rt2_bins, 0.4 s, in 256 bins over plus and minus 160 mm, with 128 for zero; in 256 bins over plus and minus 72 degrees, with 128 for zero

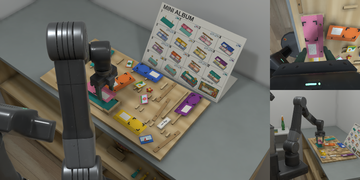R 471 108 92, 0 0 -100, 95 -33 0, 59. Camera -380 -340 1145, 63 24 -74, 35 -94 0

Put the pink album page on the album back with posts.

0 128 128 120 128 128 128 136
